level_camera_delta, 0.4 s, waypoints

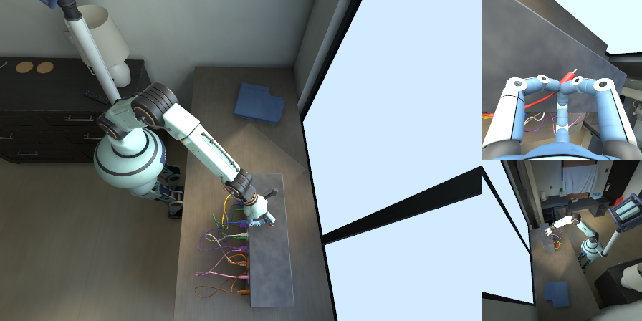R 146 937 200, 47 82 -33, -16 -29 -94, 2, tips 0 -10 132, 5 3 129, -8 6 133. Base. Camera 1208, 4 89 45, 100 -5 0

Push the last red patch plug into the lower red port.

R463493518491490501498t500507496i496498498m509493493 B500500500
